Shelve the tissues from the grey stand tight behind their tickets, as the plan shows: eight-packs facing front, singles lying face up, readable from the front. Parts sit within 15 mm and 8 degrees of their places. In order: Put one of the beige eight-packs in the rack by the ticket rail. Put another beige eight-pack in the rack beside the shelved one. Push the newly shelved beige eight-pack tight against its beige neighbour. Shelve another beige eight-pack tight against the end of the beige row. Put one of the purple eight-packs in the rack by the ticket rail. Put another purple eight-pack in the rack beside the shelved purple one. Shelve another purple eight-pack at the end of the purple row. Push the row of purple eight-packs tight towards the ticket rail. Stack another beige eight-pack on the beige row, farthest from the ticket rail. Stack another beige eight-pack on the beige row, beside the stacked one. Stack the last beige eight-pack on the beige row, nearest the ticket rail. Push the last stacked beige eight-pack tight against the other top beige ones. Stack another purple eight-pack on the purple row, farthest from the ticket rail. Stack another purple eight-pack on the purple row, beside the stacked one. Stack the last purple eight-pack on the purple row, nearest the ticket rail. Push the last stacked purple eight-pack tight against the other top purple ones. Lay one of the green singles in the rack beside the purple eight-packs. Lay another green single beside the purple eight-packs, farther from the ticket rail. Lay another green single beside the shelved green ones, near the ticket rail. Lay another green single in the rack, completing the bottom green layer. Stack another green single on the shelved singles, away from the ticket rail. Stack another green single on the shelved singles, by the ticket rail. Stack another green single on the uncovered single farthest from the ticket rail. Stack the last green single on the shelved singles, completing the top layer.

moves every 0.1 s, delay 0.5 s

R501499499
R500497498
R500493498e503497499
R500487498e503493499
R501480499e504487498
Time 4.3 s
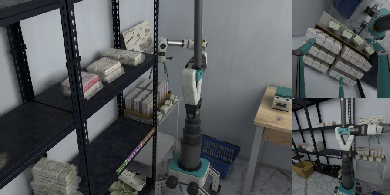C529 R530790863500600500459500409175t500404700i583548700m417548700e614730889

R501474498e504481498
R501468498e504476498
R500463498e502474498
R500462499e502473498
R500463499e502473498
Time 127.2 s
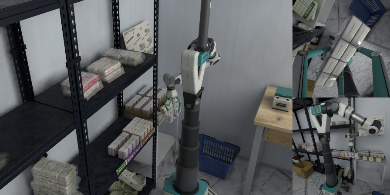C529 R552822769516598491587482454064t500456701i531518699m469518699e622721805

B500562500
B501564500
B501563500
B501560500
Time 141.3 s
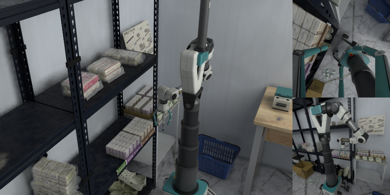C529 R528833743499600500588501453086t500446700i541524699m459524699e606746788

R540498576
R539498578500499500500
R535498579
R524498582
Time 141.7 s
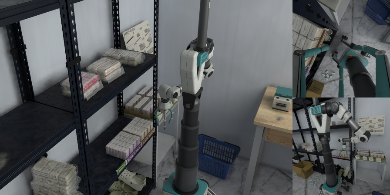C529 R531833748500600501588501453088t500449700i543525699m457525699e610740793

R511498583
R491497582
R471497578500500500500
R453497568
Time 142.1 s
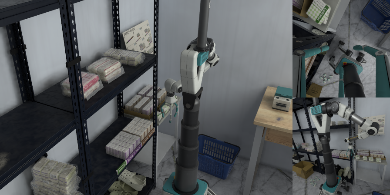C529 R543833771500600500588501453088t500449700i544525699m456525699e621722805

R440498558501499501500
R430498549502499503500
R426498543503499504500
R424498540503500506500
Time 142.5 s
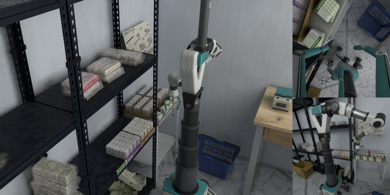C529 R550833799500600500589500454088t500449700i544525699m456525699e624708811

R423497539504500507500
R424498538504500507500
R427498536504500506500
R439500530504500505500
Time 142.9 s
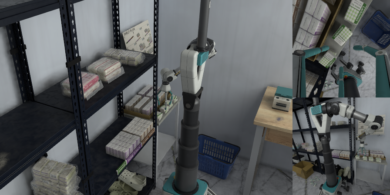C529 R534833820499600500589501454088t500449700i544525699m456525699e613714812

R454502522503500504500
R473502513
R487501506
hold
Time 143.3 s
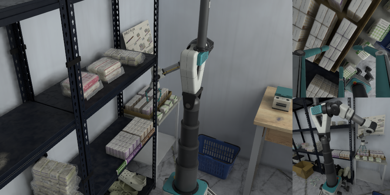C529 R513833832493600503589507455088t500449700i544525699m456525699e597722811

hold
hold
hold
R500508499
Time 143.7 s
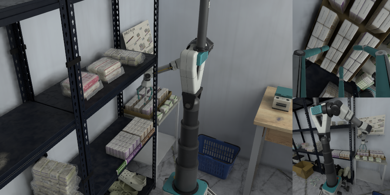C529 R493834842488599505588513455088t500449700i544525699m456525699e581727808

R500518499
R500526499501499500500
R500527499
R501519499
R501510499
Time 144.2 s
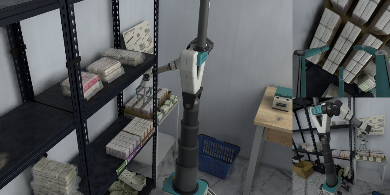C529 R492835843488599506588514455088t500449700i544525699m456525699e580727807

hold
hold
hold
hold
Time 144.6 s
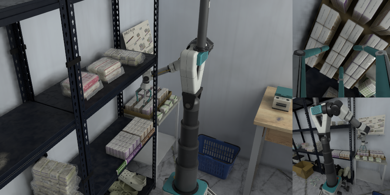C529 R491840843488599506588514455088t500449700i544525699m456525699e577730805

Rt500515500i489494500m507496500
Rm519489500
Rm516491500
Rt500512499i493494501m511492500
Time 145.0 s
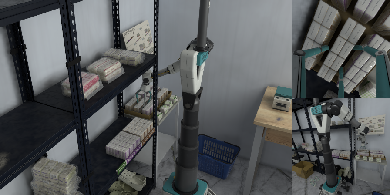C529 R491844843488599507589514456088t500449700i544525699m456525699e576731804

Rt500518497i491492500m507491498
Rt500523496i489490499m506489497
Rt500526495i487487498m505486497
Rt500526495i487484497m505484496
Rt500526494i487481495m505481495
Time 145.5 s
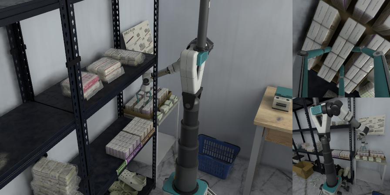C529 R491844843488599507589514456070t500458700i536522699m466522700e576731804

hold
hold
hold
hold
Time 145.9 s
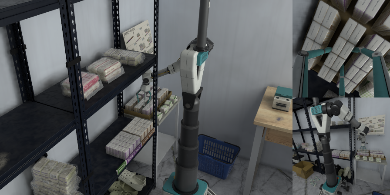C529 R491844843488599507589514456067t500461700i533523700m467522700e576731804

hold
hold
hold
hold
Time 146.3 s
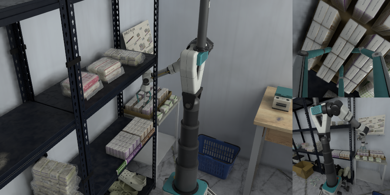C529 R491844843488599507589514456066t500460700i531522699m465520698e576731804

R501483499
R501469499
R500454499
R501449498
R500449498
R500455498
R500468499
hold
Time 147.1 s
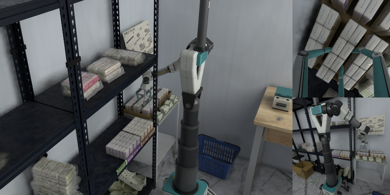C529 R491839843488599507589514456066t500460700i531523699m465520698e578730805

hold
hold
hold
hold
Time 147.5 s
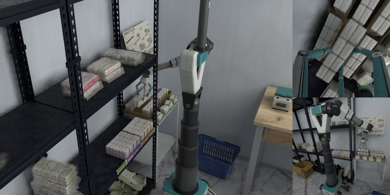C529 R491825843488599507589514456066t500460700i531523699m465520698e583724810

R517498489500507500500
R535498480500514500500e536499501
R556498469500524500500
R569497462500531500500
R576498458500537499500
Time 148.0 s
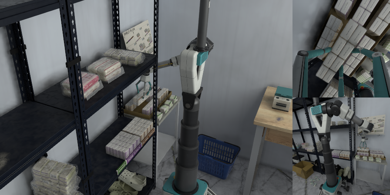C529 R491822843488599507589514456066t500460700i531523699m465520698e584722811

R578498456500542499500
R579498456500546499500
R579498455500549499500
R579497456499551499500
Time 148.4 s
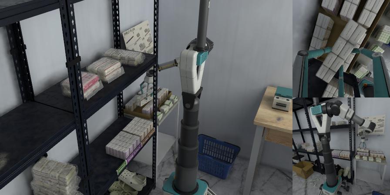C529 R502822838489599509580514442066t500460700i531523699m465520698e593722811

R579498456499553499500
R579498457499554499500
R577498457499554499500
R568498462499549499500
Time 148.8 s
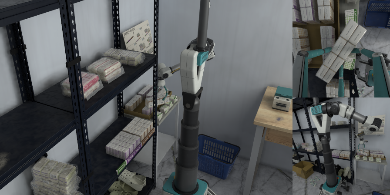C529 R524822826494599512553514416066t500460700i531523699m465520698e613716811

R555498469499540499500
R536498480500527499500
hold
hold
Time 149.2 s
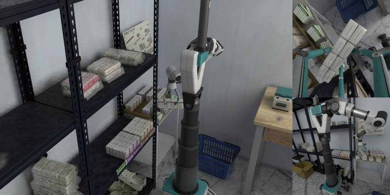C529 R552822811502599513494513401066t500460700i531523699m465520698e627706811

hold
R501499498
hold
hold
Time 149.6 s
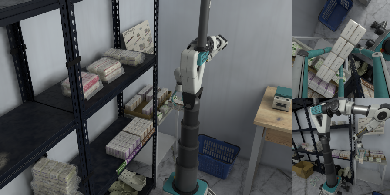C529 R569822802508599511455513412066t500460700i531523699m465520698e633695811

B500506500
B500518500
B500532500
B501544500
B501554500
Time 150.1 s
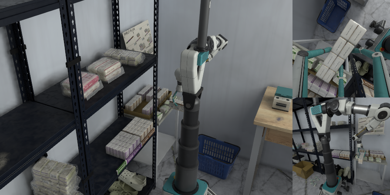C529 R570822802509599510452513413066t500460700i531523699m465520698e634694811

B501560500
B500563500
B501564500
B501562500
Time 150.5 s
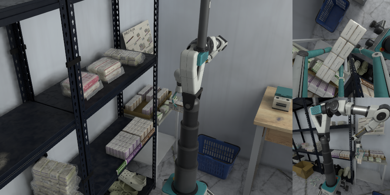C529 R567823797508599509452512413066t500460700i531523699m465520698e631695806

B501557500
B500549500
B500540500
B500528500
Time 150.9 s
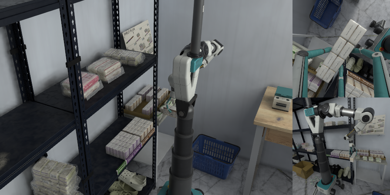C529 R554822773509599510452513413066t500460700i531523699m465520698e619696784

B500515500
hold
R502500502
hold
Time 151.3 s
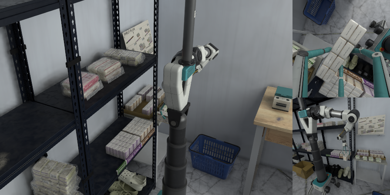C529 R542822751509599511452514413066t500460700i531523699m465520698e607695762

hold
hold
hold
hold
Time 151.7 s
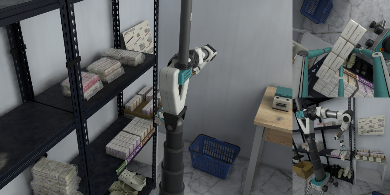C529 R539822745509599511452514413066t500460700i531523699m465520698e603694755

hold
hold
hold
R486498489500506500500
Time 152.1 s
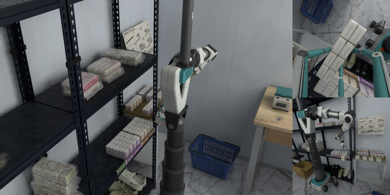C529 R540822746509599510452513413066t500460700i531523699m465520698e603694756

R471498480500514500500
R450499474500525500500
R436499477500534500500
R425500490500542500500
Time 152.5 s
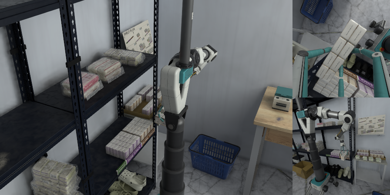C529 R539822745509599510452513413066t500460700i531523699m465520698e603695755

R421500504500547500500
R421500519500550500500
R423500529500551501500
R425500535500551501500
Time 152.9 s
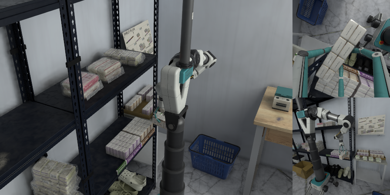C529 R530822740510599508438513422066t500460700i531523699m465520698e602704753

R426500537500551501500
R427500537500548501500
R429500536501544501500
R439502531501535501500
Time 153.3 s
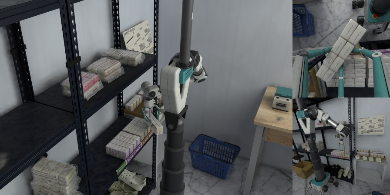C529 R509823741513599503411513455066t500460700i531523699m465520698e588728745

R452505526501526501500
R470509520501515501500
R485512515
R495510509501503501500
